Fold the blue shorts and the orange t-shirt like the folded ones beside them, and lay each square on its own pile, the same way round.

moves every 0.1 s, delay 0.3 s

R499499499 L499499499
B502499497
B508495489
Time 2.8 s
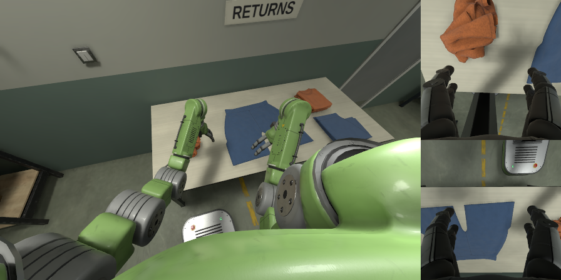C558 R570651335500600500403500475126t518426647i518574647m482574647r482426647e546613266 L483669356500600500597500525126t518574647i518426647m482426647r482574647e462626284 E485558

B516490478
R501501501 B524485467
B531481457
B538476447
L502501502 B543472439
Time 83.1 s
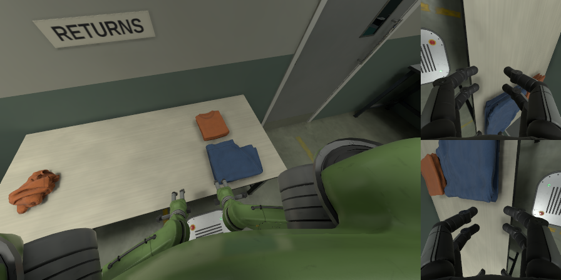C558 R511685293485582555520557420045t518469647i518531647m482530647r482470647e596623254 L462686280487583555479444580045t519530647i518469647m482470647r482531647e404627206 E485558

B502567500
B502568500
B502569500
B502570500
B502571500
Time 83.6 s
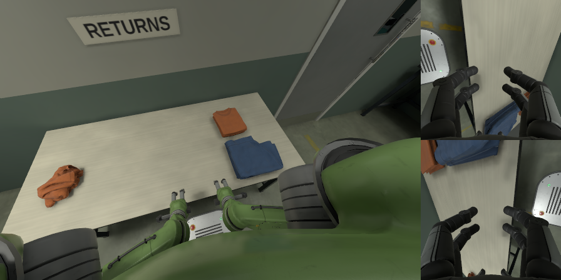C558 R511685293485582555520557420045t518469647i518531647m482530647r482470647e599623255 L462686280487583555479444580045t519530647i518469647m482470647r482531647e408627207 E485558

B502571500
B502571499
B503571499
R500500500 B503571500
B502570500
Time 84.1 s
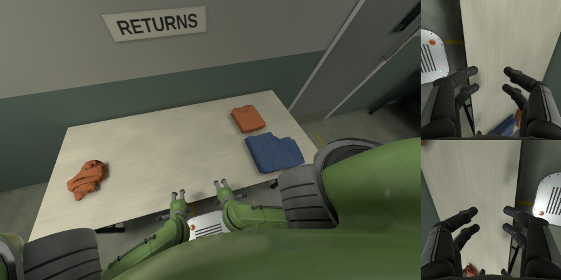C558 R511685293486582555520557420045t518469647i518531647m482530647r482470647e596623255 L462686280487583555479444580045t519530647i518469647m482470647r482531647e405627206 E485558

B502569500
B502568500
B502566500
B502565500
B502564500
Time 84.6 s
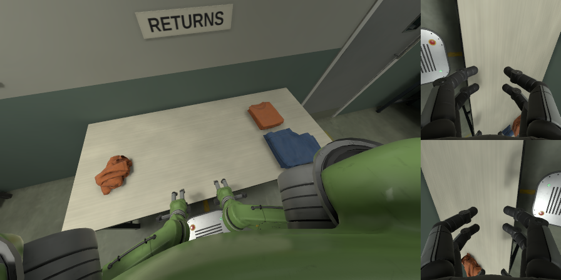C558 R511685293486582555520557420045t518469647i518531647m482530647r482470647e596623255 L462686280487583555479444580045t519530647i518469647m482470647r482531647e405627207 E485558

B502562500
B502560500
B502557500
B502555499
B502552499
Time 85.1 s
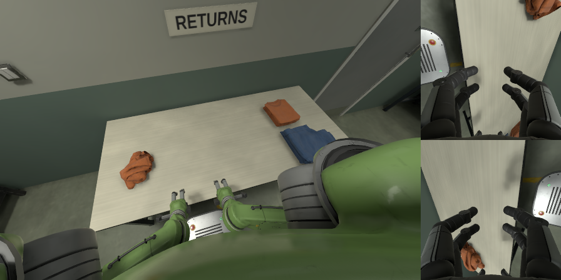C558 R511685293486582555520557420045t518469647i518531647m482530647r482470647e596623255 L462686280487583555479444580045t519530647i518469647m482470647r482531647e405627207 E485558

B502550500
B501547500
B501544500
B501540500
B501537500
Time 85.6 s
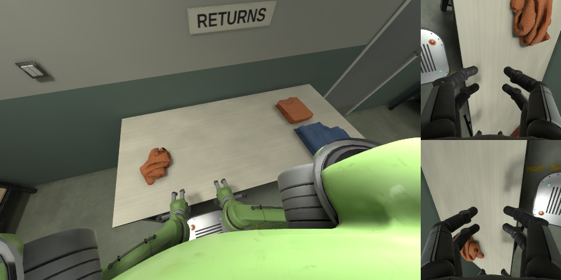C558 R511685293486582555520557420045t518469647i518531647m482530647r482470647e596623255 L462686280487583555479444580045t519530647i518469647m482470647r482531647e405627206 E485558

B501534500
B501530500
B501526500
B501522500
B501519500
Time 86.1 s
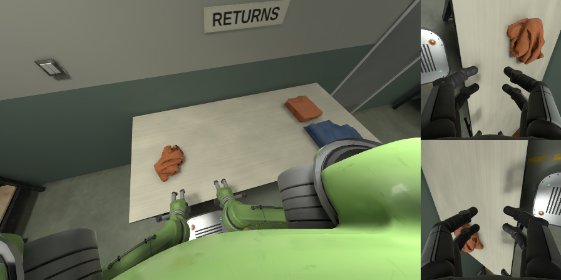C558 R511685293486582555520557420045t518469647i518531647m482530647r482470647e597623255 L462686281487583555479444580045t519530647i518469647m482470647r482531647e405627207 E485558

B501515500
B500511500
B500507500
hold
hold
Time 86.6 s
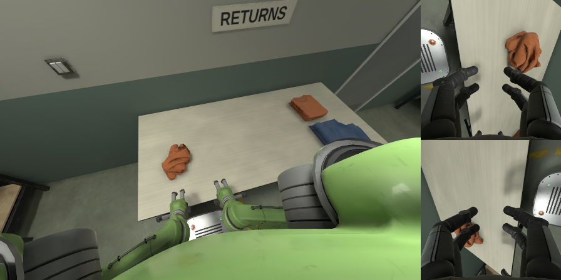C558 R511685293486582555520557420045t518469647i518531647m482530647r482470647e597623255 L462686281487583555479444580045t519530647i518469647m482470647r482531647e406627207 E485558

hold
E507500
E526499
E549499
E561498
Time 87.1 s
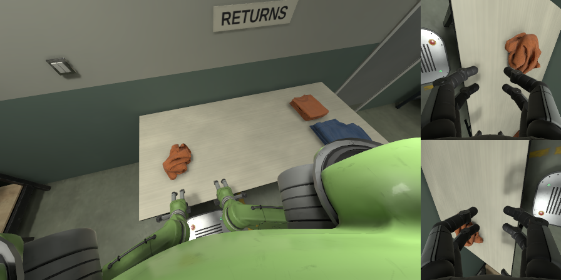C558 R511685293486582555520557420045t518469647i518531647m482530647r482470647e596623254 L462686281487583555480444580045t519530647i518469647m482470647r482531647e404627207 E485558

E550499
hold
hold
hold
hold
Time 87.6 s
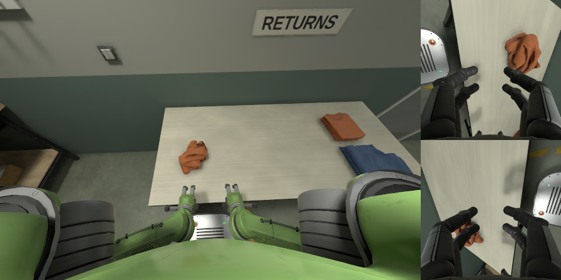C557 R525685288499582557500557418045t518469647i518531647m482530647r482470647e599623230 L474686288501583556499444583045t519530647i518469647m482470647r482531647e401627230 E499557

hold
hold
R496495514497500500500m500501500r500499500
R493489528494500500500e452517453
R491485537492501500500t500499500i500501500e437524466
R489485540491501500500e434525494
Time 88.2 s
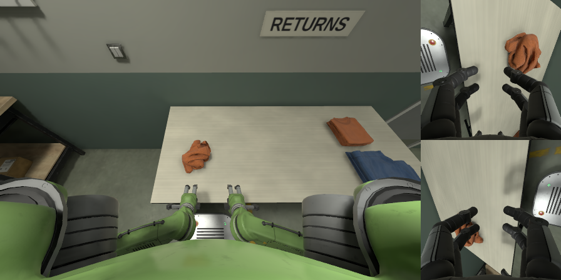C557 R526685288500583556499556417045t518469647i518531647m482530647r482470647e598623229 L475686288501583556501444583045t519530647i518469647m482470647r482531647e401627231 E500557

R488485543491500500500m500501500r500499500e438524517
R488487545491500500500t500499500i500501500
R488490544491500500500t500499500i500501500m500502500r500498500
R488492543490500499500r500499500
R487494542490500499500i500501500
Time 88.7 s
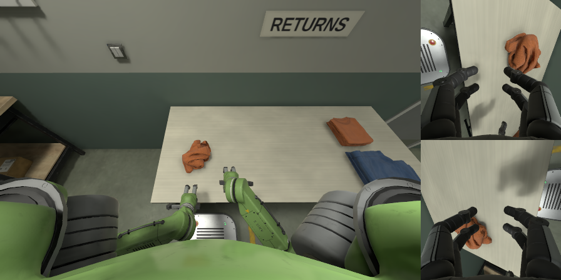C557 R521678308500590543498543410047t518468647i518531647m482531647r482469647e569634219 L475686288501582557500443582045t519530647i518469647m482470647r482531647e401627232 E500557

R486496542491501500500
R485498541492501500500
R484499541492500500500
R483499541492500500500
R482499541492500501500
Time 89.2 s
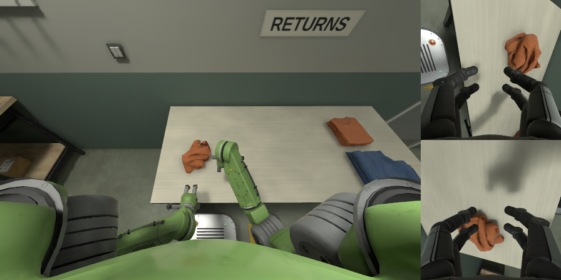C557 R513675332501597525497525403049t518468647i518532647m482533647r482468647e544638251 L475686288501583556500444583045t519530647i518469647m482470647r482531647e401627231 E500557

R481499540492500501500
R481499540492500500500
R480499539492500500500
R479500540492500501500
R483500530494500501500
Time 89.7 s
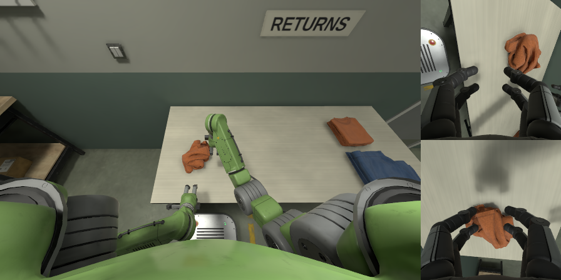C557 R503675354501600509497509400049t518468647i518532647m482533647r482468647e532630280 L475686288501583556500444583045t519530647i518469647m482470647r482531647e401627231 E500557

R492499514
hold
hold
hold
hold
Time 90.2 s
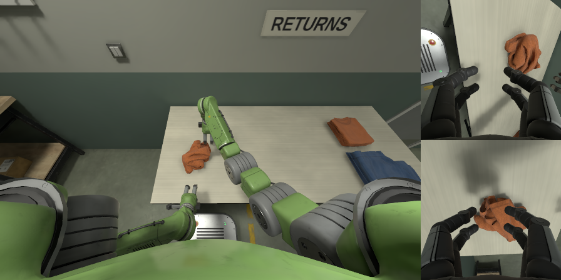C558 R496675366501600499497499400049t518468647i518532647m482533647r482468647e526619295 L476686287502583556500444583045t519530647i518469647m482470647r482531647e401627230 E500557

hold
R501501499
hold
hold
hold
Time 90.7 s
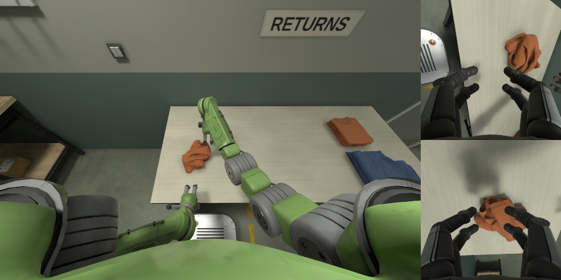C557 R496675366500600500497500400049t518468647i518532647m482533647r482468647e526620296 L475686288501583556500444583045t519530647i518469647m482470647r482531647e401627231 E500557

R498506492500496500500t500498500i500502500m500502500r500498500
R495514486500492500500t500497500i500503500r500497500
R493518484500491500500t500496500i500504500m500504500r500496500
R494517486501491500500t500498500i500502500m500502500
R495518487500491501500t500497500i500504500m500504500r500496500
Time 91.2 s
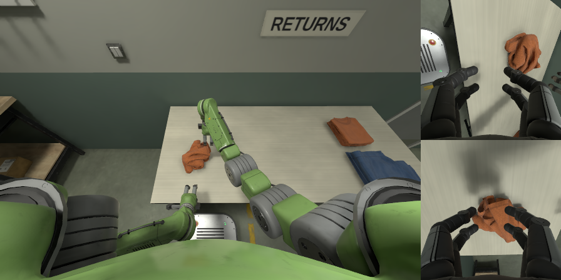C557 R495678363500600500503500400051t518466647i518534647m482534647r482466647e526622293 L475686288502583556500444583045t519530647i518469647m482470647r482531647e401627231 E500557

R496520488500491501500i500503500
R497520491500491500500t500496500i500504500m500504500r500496500
R498519494500492500500r500498500
R498519495500494500500i500502500r500498500
R499520497
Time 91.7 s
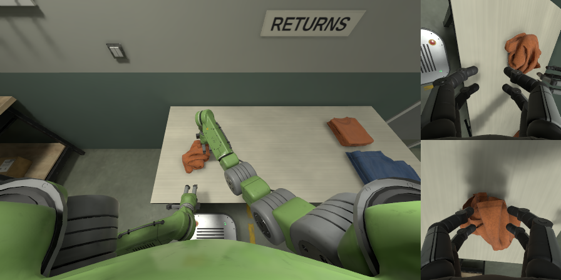C557 R492688358500600500518500402059t518462646i518538647m482538647r482462647e526626289 L475686288502583556500444583045t519530647i518469647m482470647r482531647e401627231 E500557

R500521498501499501500i500501500
R501522498
R501522498
R501520499500500500500
R501513499
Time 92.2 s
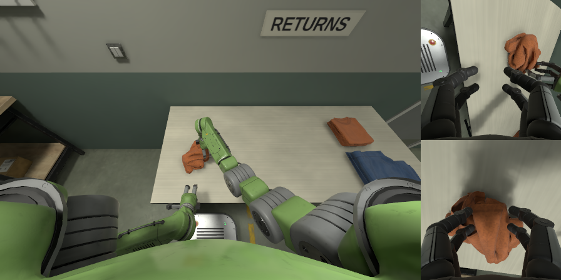C557 R491700356500600500525500403064t518460646i518540647m482540647r482460647e526628288 L475686288502583556500444583045t519530647i518469647m482470647r482531647e401627231 E500557

hold
hold
hold
hold
hold
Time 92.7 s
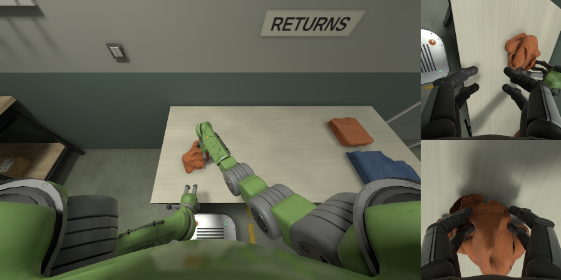C557 R491706356500600500525500403064t518460646i518540647m482540647r482460647e525628289 L475686288502583556500444583045t519530647i518469647m482470647r482531647e401627231 E500557

hold
R501498499
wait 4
R501495499
R501491499t500501500i500499500m500499500r500501500
R501489499
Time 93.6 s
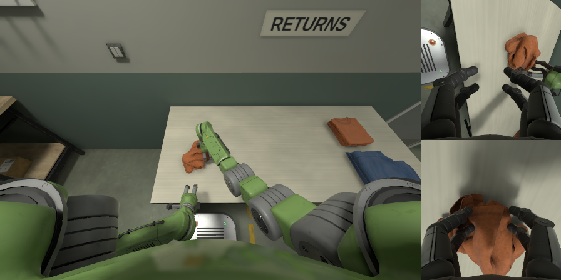C557 R491705356500600500525500403064t518460646i518540647m482540647r482460647e525628288 L475686288502583556500444583045t519530647i518469647m482470647r482531647e401627231 E500557

R501490499
R501492499t500506500i500491499m500491499r500509499
R500494499t500514498i500480497m500480496r500520497
R500496501t500526494i500465490m500464489r500535490
R500498502t500534487i500456480m500456480r500544480
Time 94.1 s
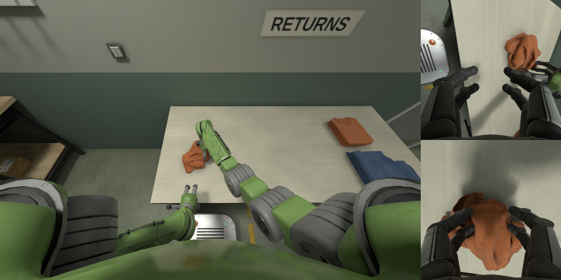C557 R491701356500600500525500403060t518462647i518538647m482538647r482462646e526628288 L475686288502583556500444583045t519530647i518469647m482470647r482531647e401627231 E500557

R500499505t500495502i500509503m500510503r500491503
R499499506m500524508r500477508
R500499503t500479507i500530510m500528508r500473508
Rt500492502i500513503m500512503r500488503
Rt500498500i500504500m500502500r500498500
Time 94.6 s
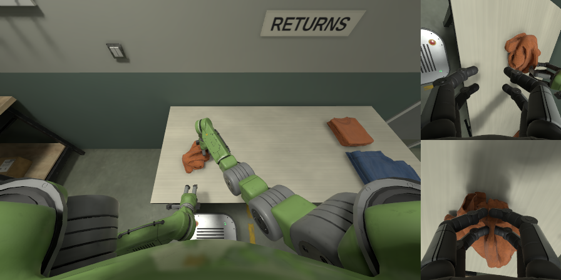C557 R491700358500600500525500403012t518483643i518511641m482514642r482486642e525627289 L475686288502583556500444583045t519530647i518469647m482470647r482531647e401627231 E500557

R501499499
hold
Rm500499500
hold
Rt500501500i500499500m500499500r500502500
Rt500505500i500495500m500495500r500505500
Rr500505500
Rt500505500i500495500m500495500r500505500
Rm500497499r500503499
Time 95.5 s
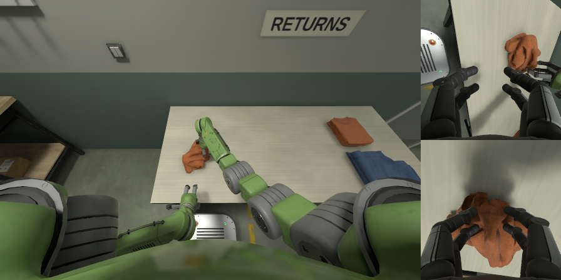C557 R491700359500600500525500403045t518470646i518531646m482531647r482470647e525626290 L475686288502583556500444583045t519530647i518469647m482470647r482531647e401627231 E500557

Rt500511497i500484495m500484495r500517495
Rt500503500i500497500m500497500r500503500
R501500499t500504499i500494499m500494499r500506499
Rt500497502i500504503m500504503r500496503
Rt500501500i500498500m500499500r500501500
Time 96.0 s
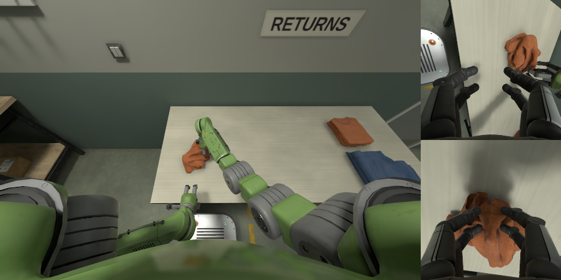C557 R491700359500600500525500403023t518480645i518519645m482519644r482482644e525626290 L475686288502583556500444583045t519530647i518469647m482470647r482531647e401627231 E500557

Rt500511497i500485495m500485495r500515495
Rt500501500i500499500m500500501r500501500
Rt500507498i500490497m500490497r500511497
R501500499t500496502i500506503m500505503r500494503
Rt500502500i500498500m500497500r500502500
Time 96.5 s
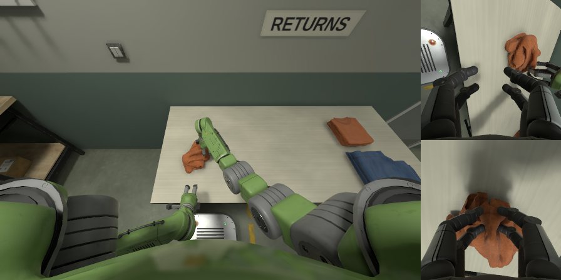C557 R491700359500600500525500403011t518485645i518512644m482513644r482488644e525626290 L475686288502583556500444583045t519530647i518469647m482470647r482531647e401627231 E500557

Rt500497502i500504503m500504503r500496503
Rt500502500i500498500m500497500r500502500
Rt500511496i500484493m500484493r500516493
Rt500502500i500499500m500499500r500500501
R501500499t500501500i500498500m500497500r500503500
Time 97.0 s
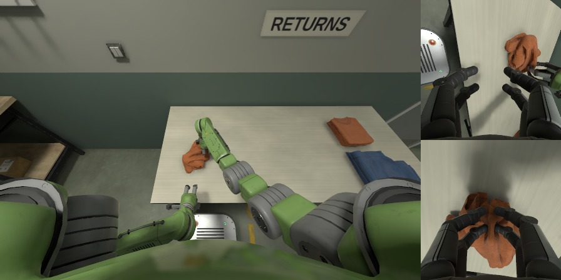C557 R491700359500600500525500403013t518484646i518514646m482514646r482487646e525626290 L475686288502583556500444583045t519530647i518469647m482470647r482531647e401627231 E500557

Rt500506498i500490496m500487495r500513495
Rt500516492i500478488m500476487r500524487
Rt500515493i500479489m500476487r500524487
Rt500520489i500471482m500468480r500532480
Rt500523487i500468479m500465477r500535477
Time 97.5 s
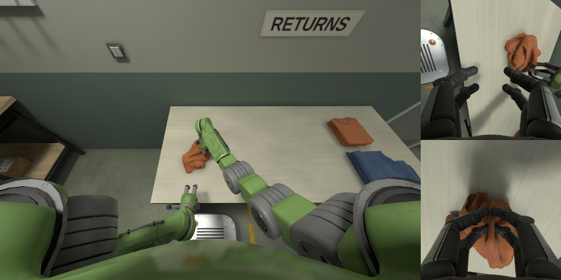C557 R491701358500600500525500403000t518491644i518506644m482509645r482492645e525626290 L475686288502583556500444583045t519530647i518469647m482470647r482531647e401627231 E500557

R500500499t500526484i500464474m500461472r500539472
Ri500464473m500460471r500539471
R501500499t500526483
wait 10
R497486501501501500500
R493472503502502500500
R491466504503502500500
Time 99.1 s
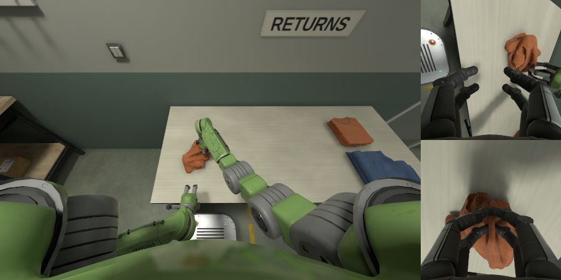C557 R491701358500600500525500403000t519492644i518506644m482508645r482492645e525626290 L475686288502583556500444583045t519530647i518469647m482470647r482531647e401627231 E500557

R491467503503502500500
R492466504503503500500i500463473
R494467504502503500500
R495467505502502500500
R496467505503502500500
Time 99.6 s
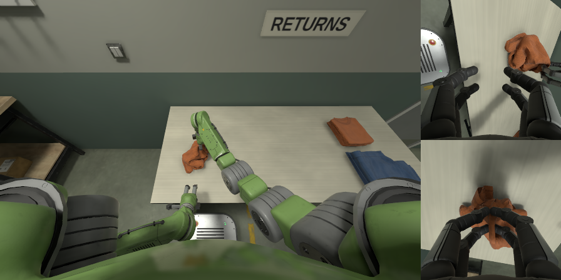C557 R486685361500600505521505402000t519492644i518506644m482508645r482492645e523624290 L475686288502583556500444583045t519530647i518469647m482470647r482531647e401627231 E500557

R498467505504502500500
R500467504504502500500
R501467504506502500500
R502466505508502501500
R502467505509502501500
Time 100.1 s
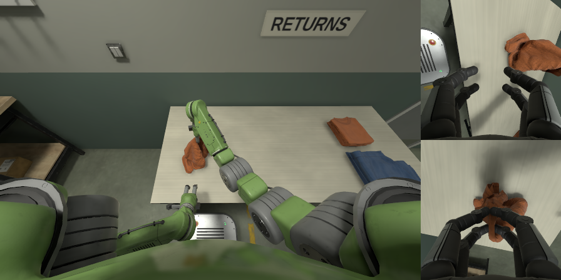C557 R484669364500599511518510402000t519492644i518506644m482508645r482492645e521621291 L475686288502583556500444583045t519530647i518469647m482470647r482531647e401627231 E500557

R503467505509502500500
R503468505509501500500
R503467506509501500500
R504467506509502500500
R505467506510502501500
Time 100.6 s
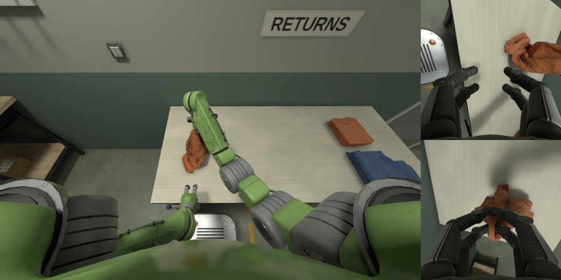C557 R485650368500596527514527405000t519492644i518506644m482508645r482492645e521618289 L475686288502583556500444583045t519530647i518469647m482470647r482531647e401627231 E500557

R505467506510502501500
R505467506509502500500
R505467506509502500500
R505467506510502500500
R506467505510501500500
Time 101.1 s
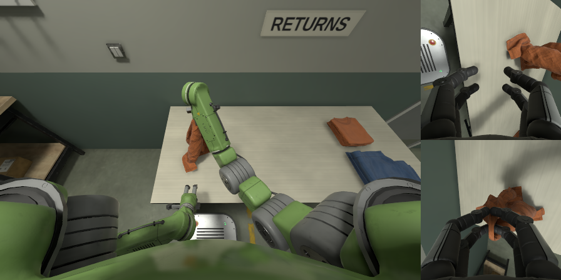C557 R487633372500590543511543410000t519492644i518506644m482508645r482492645e521616289 L475686288502583556500444583045t519530647i518469647m482470647r482531647e401627231 E500557

R505467505509501501500
R505467504509502501500
R505467504509502501500
R505467504507501501500
R505467504506501501500
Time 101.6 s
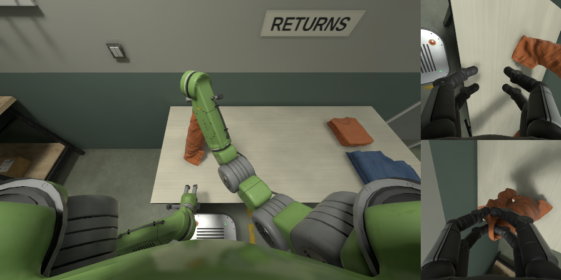C557 R489615376501582558508557419000t519492644i518506644m482508645r482492645e520613289 L475686288502583556500444583045t519530647i518469647m482470647r482531647e401627231 E500557

R506467504506501501500
R506467504506501501500
R506467504505501501500
R506467504505502501500
R506466503505502501500
